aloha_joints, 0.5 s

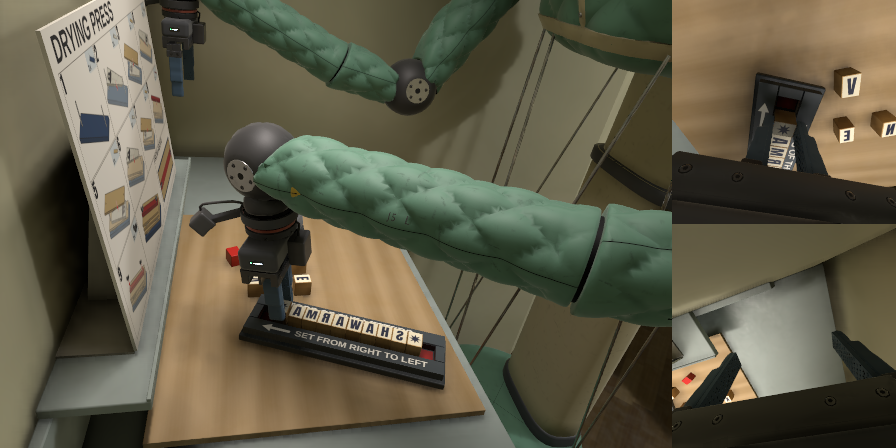R joints 31 -10 -1 85 -9 -116 2, 852 -122 214, 0 0 -100, 0 -100 0, 110. L joints 21 45 -39 100 52 -95 16, 646 359 59, -14 0 -99, -31 -95 4, 25. Torso joints 946. Camera 663 857 487, -13 -85 -51, -99 9 11
[0.362, 0.789, -0.684, 1.738, 0.904, -1.653, 0.279, 0.23, 0.547, -0.180, -0.010, 1.481, -0.165, -2.024, 0.029, 1.00, 0.946]

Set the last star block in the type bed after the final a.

[0.358, 0.788, -0.685, 1.734, 0.902, -1.647, 0.277, 0.37, 0.548, -0.180, -0.010, 1.481, -0.165, -2.024, 0.029, 1.00, 0.946]
